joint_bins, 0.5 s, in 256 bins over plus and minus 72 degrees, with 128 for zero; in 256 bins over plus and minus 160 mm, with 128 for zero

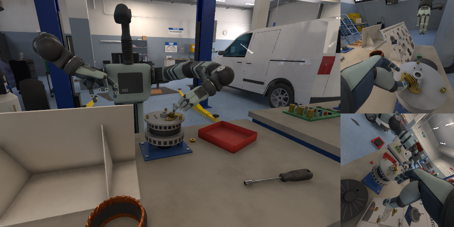R joints 133 33 46 73 12 -65 -87, 558 -136 243, 2 21 -98, 9 97 21, 57, tips 13 5 105, 20 75 106, 5 74 106, -8 34 55. L joints 106 19 54 30 6 -86 -38, 610 121 195, -54 -45 -71, -64 77 0, 20, tips 13 -16 105, 13 -62 105, 5 -37 63, -8 -34 56. Torso joints 620. Base. Camera 1184 -107 384, -89 30 -33, 32 95 1

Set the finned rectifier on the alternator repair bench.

128 128 128 128 128 128 128 180 128 128 128 128 128 128 128 128 128 128 128 128 133 138 128 158 130 147 125 63 128 128 128 128 128 128 128 128 128 128 128 128 128 128 128 128
